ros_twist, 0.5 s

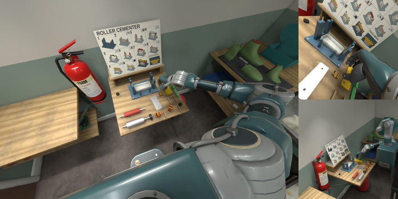R 517 -261 107, 8 1 -100, 98 19 8, 28, tips 15 26 124, 21 69 125, 4 69 125, -13 69 122, -28 71 109. Base. Head -19 59. Camera 116 -27 690, 48 -16 -86, -32 -95 0

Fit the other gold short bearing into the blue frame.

twist: {linear: {x: -0.003, y: 0.001, z: -0.055}, angular: {x: 0.00, y: -0.03, z: -0.32}}
gripper: {position: 0.028}
thumb: {thumb_x: 0.000, thumb_y: 0.000, thumb_z: 0.000}
index: {index_x: 0.000, index_y: 0.000, index_z: 0.000}
middle: {middle_x: 0.000, middle_y: 0.000, middle_z: 0.000}
ring: {ring_x: 0.000, ring_y: 0.000, ring_z: 0.000}
little: {little_x: 0.000, little_y: 0.000, little_z: 0.000}
cmd_vel: {linear: {x: 0.000, y: 0.000}, angular: {z: 0.000}}
head: {pan: 0.00, tilt: 0.00}
